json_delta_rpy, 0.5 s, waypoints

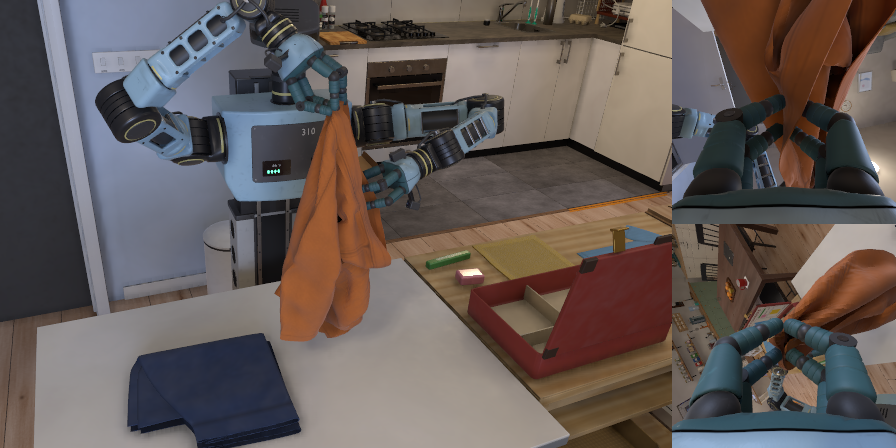R 455 -30 1369, 47 52 -71, -48 -52 -71, 0, tips 19 -8 128, 19 7 127, -19 8 128, -19 -8 128. L 423 45 1168, 19 -94 -28, 97 14 18, 0, tips 19 9 128, 19 -5 128, -19 -6 128, -19 7 128. Base. Camera 1398 -405 1677, -82 34 -47, 36 93 4

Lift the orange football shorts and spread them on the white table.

{"right": {"position": {"x": -0.4, "y": -0.1, "z": 0.7}, "thumb": {"thumb_x": -0.4, "thumb_y": 21.9, "thumb_z": -13.1}, "index": {"index_x": 0.0, "index_y": -30.9, "index_z": -22.1}, "middle": {"middle_x": 0.0, "middle_y": -31.3, "middle_z": -22.3}, "ring": {"ring_x": 0.0, "ring_y": 31.2, "ring_z": -23.1}}, "left": {"position": {"x": -0.3, "y": 0.0, "z": 0.1}, "rotation": {"roll": -0.1, "pitch": 0.0, "yaw": 0.0}, "thumb": {"thumb_x": -0.1, "thumb_y": -22.4, "thumb_z": -13.5}, "index": {"index_x": 0.0, "index_y": 31.1, "index_z": -24.2}, "middle": {"middle_x": 0.0, "middle_y": 33.2, "middle_z": -25.5}, "ring": {"ring_x": 0.0, "ring_y": -32.6, "ring_z": -24.6}}, "base": {"forward": 0.1, "left": 0.0, "turn_left": 0.0}}
